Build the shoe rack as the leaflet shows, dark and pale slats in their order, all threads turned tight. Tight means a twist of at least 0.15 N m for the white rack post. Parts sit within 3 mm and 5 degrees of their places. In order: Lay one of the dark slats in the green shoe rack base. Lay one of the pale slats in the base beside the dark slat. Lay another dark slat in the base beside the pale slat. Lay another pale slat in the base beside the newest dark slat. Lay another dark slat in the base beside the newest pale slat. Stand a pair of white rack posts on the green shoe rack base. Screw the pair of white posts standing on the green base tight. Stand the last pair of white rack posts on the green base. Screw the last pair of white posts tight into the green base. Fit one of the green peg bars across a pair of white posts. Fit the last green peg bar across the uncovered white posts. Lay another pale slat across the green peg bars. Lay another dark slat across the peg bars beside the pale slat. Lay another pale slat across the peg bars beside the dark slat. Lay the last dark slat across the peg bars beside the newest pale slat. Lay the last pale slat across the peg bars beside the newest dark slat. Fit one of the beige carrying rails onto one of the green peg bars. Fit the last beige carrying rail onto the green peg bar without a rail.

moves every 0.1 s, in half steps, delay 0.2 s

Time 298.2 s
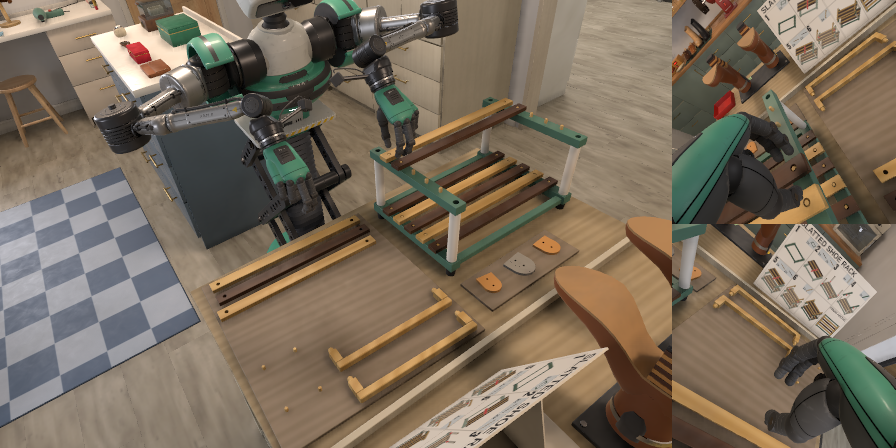C540 R462653446501600499554499416037t515521625i524572626m506573626r490540566l479540559e366613479 L515644480500600500448500585036t514479625i524428626m506428625r490460566l478460559e558601570

R433564460 L443552467e466516451
R432564461498500499500 L461578476497502501500e476530464
R432564461 L472594484
R433564460 L477602487
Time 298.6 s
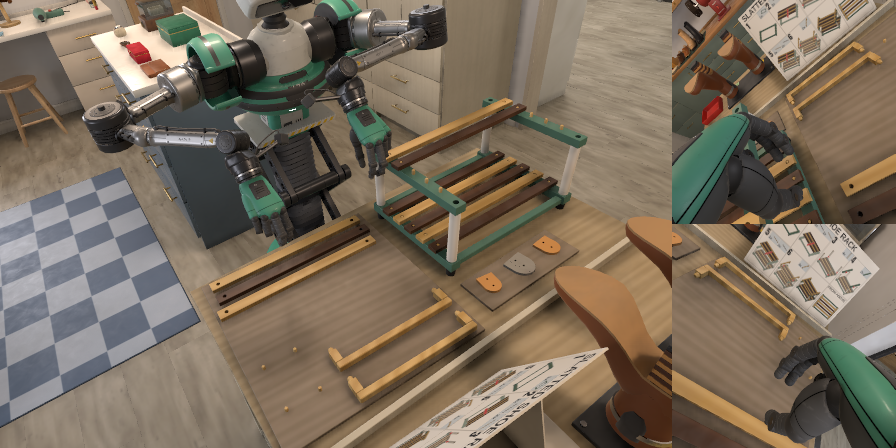C540 R447668437501600499553499415037t515521625i524572626m506573626r490540566l479540559e354616487 L500652471500600500448500586036t514479625i524428626m506428625r490460566l478460559e548602556

R433564460500502500500 L477604487
R431564459 L476604486e476546474
R433564460498502499500 L476602486e472544474
R440560464 L479596488498500499500e473546479
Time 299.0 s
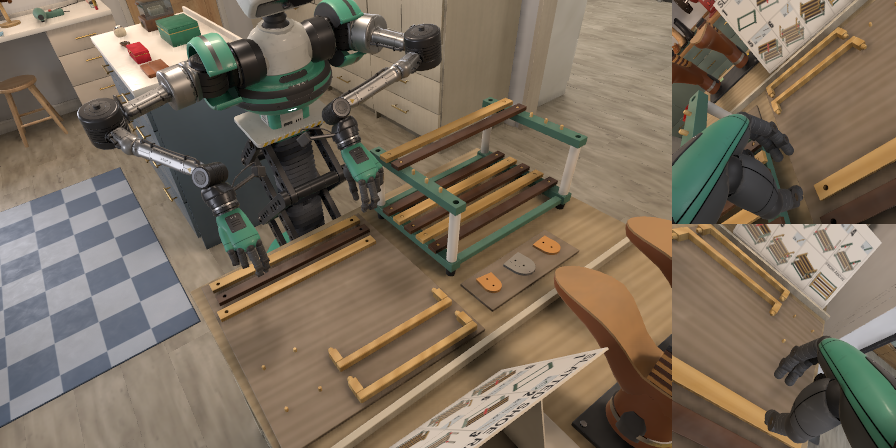C540 R432682429501600499552498415037t515521625i524572626m506573626r490540566l479540559e348617493 L494675468500600500449500586036t514479625i524428626m506428625r490460566l478460559e544613550

R451554472 L484584492e476544486
R470542484 L489560498e482532491
R486526493 L494536498e489518495
R495512497 L498516499
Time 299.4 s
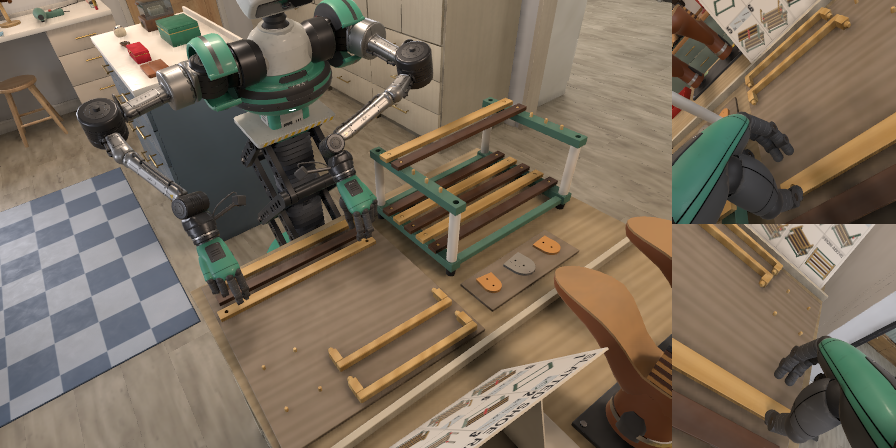C540 R420695422501600498552498415037t515521625i524572626m506573626r490540566l479540559e346618496 L490694466500600499449501586036t514479625i524428626m506428625r490460566l478460559e538622546

hold
hold
hold
R500512500 L501512498
R500526500 L499524497
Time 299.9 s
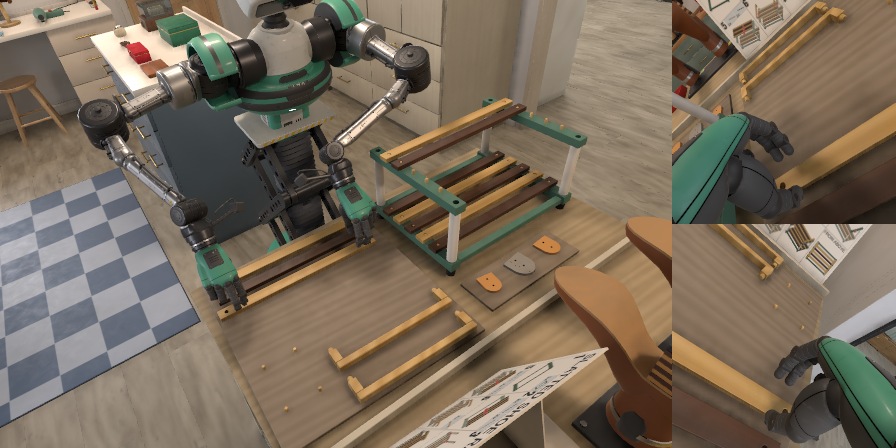C540 R419697421501600498552498415037t515521625i524572626m506573626r490540566l479540559e346618495 L489698466500600499449501586036t514479625i524428626m506428625r490460566l478460559e537625545

R499532502 L498528499
R500528500 L500526500
R500520500 L500522500
R500514500 L500514500
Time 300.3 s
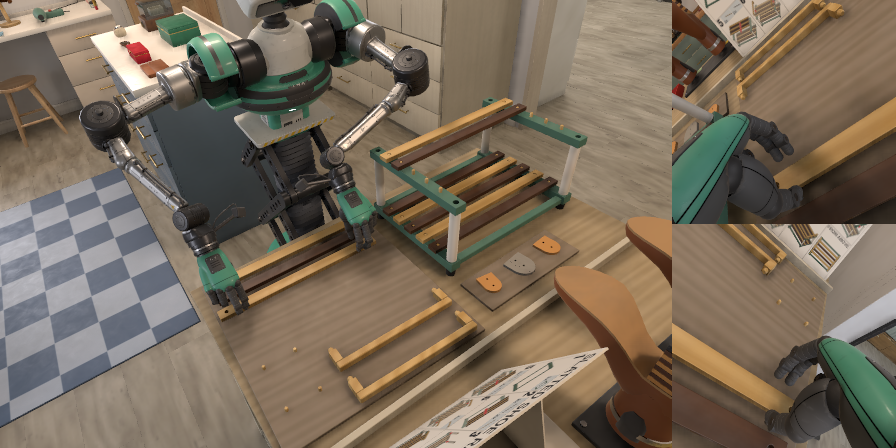C540 R419702421501600498552498415037t515521625i524572626m506573626r490540566l479540559e347619494 L489702465500600499449501586036t514479625i524428626m506428625r490460566l478460559e536627545

L500508500
hold
hold
R500500500t500504500i499495500m500497500 Lt501496500i499503500m500503500
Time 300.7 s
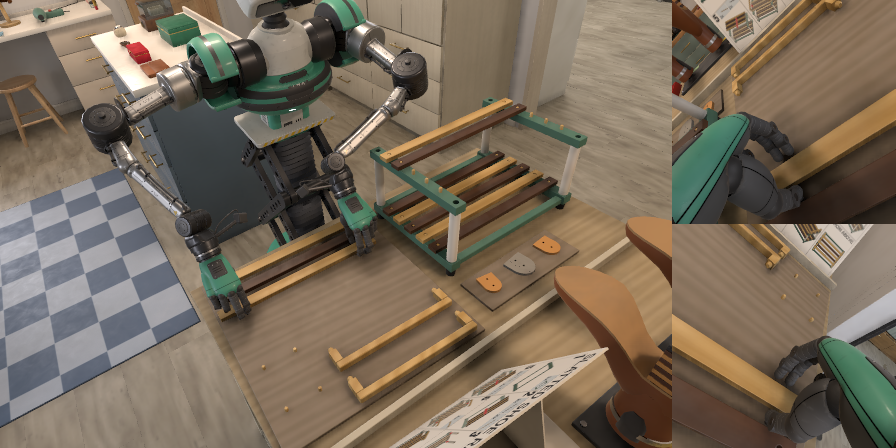C540 R419705421501600498552498415037t515521625i524572626m506573626r490540566l479540559e348620493 L489705465500600499449501586036t514479625i524428626m506428625r490460566l478460559e535629545

Rt500507500i499493500m500494500 Lt501494500i499506500m500505500
Ri500493500 Lm500505500
Rt500507499i500493499m500494499 Lt500495500i500506500m500505500
Rt500501499i500497499m500494499 Lt500499500i500501500m500505500
Rt500502499i500497499m500499500 Lt500498500i500502500m500501500
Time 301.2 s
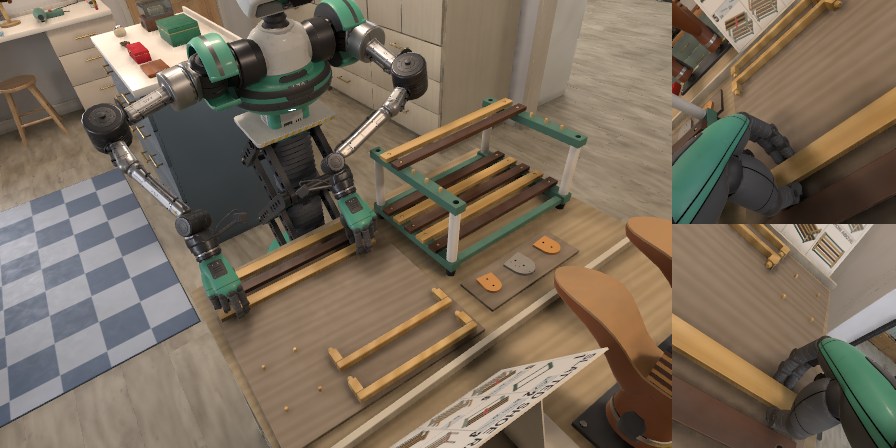C540 R419705421501600498552498415027t515526625i524567626m506568626r490540566l479540559e348620493 L489705465500600499449501586027t515474625i523433626m506432625r490460566l478460559e535629545

Rt501509498i499495499m500498499r500500499 Lt501491498i500504499m500502499
Rt502517496i499492498m500496498r500500497l500500498 Lt501484496i499507498m500505498r500500497l501500498
R500498500t502521494i498490497m500493497 L502498501t502480494i499509497m500508497
R500488500r500500497l500500497 L500488500t501482495r500500497l501500497
R501472503t501518495r500500497 L500472500t501482495i499511497m499509497r500500497
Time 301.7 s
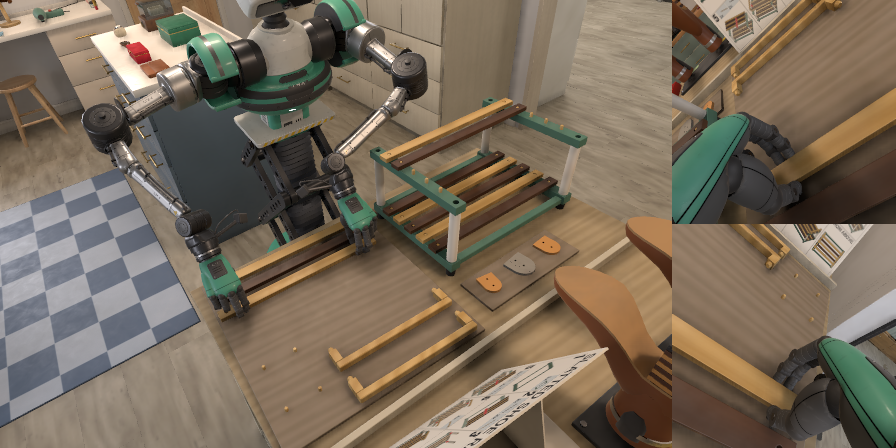C540 R419705421501600498552498415024t515526624i524565626m506565625r490540565l479540558e348620493 L489705465500600499449501586024t515473625i524434626m506434625r490460565l479460559e535629545

R501450503i499489497r500500497l501501498 L501450503l500500498e512470501
R503428502r500500497l501501498 L502428504r500500497l500500498e517458504
R508412506500498500500 L507410504e519454508
R513400506r500501497l500500498 L511400505i498510497r500499497l500499498e521450512
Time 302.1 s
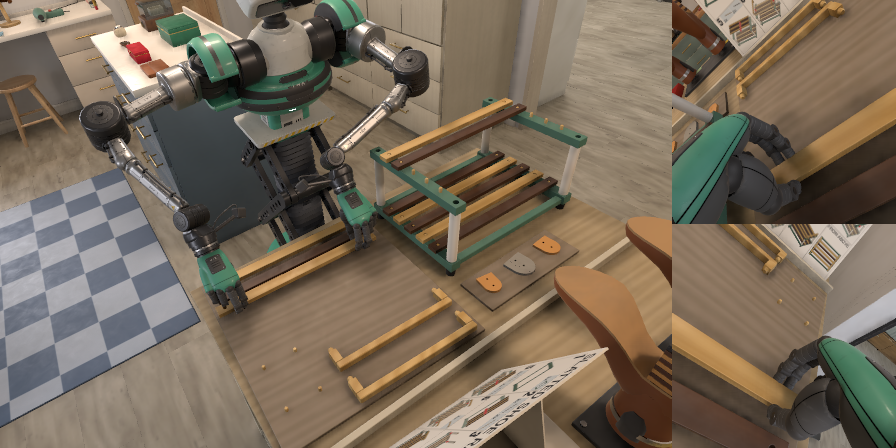C540 R419700422501600498552497415023t515527624i524565626m506565625r490540561l479540555e346619495 L489700465500600499449501586023t515472625i524435626m506435625r490460561l479460556e536626545

R514396507 L513398506e522450514
R514394507l500500498 L514396507502500501500r500499498l500499498e520450516
R514394507502500501500r499501498l500501498 L514394507e518448517
R514396507 L514392507
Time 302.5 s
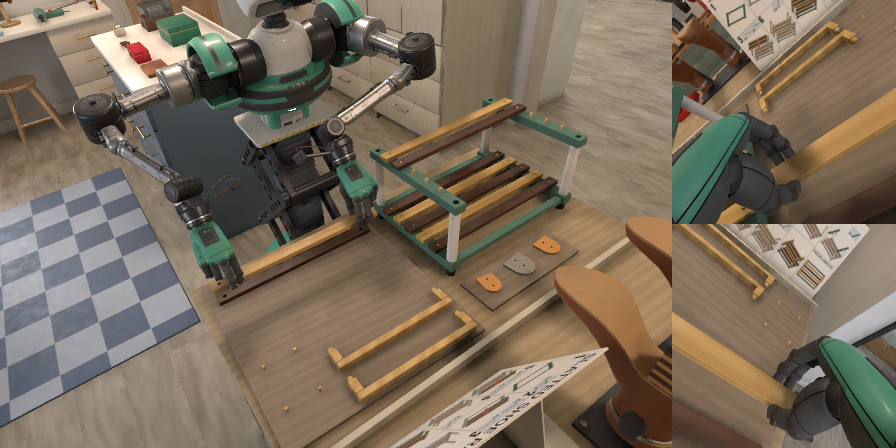C540 R421679423501600497552497415023t515527624i524565626m506565625r491541558l479541553e343615498 L492679466500600498449502586023t515473625i524435626m506435625r490459558l479459553e541616547

R516398508 L514396507r499499499l500499499
R520402509r500502499 L520402509
R537422517 L537422517
R555446525 L554446527t502481494r500498499e533474544
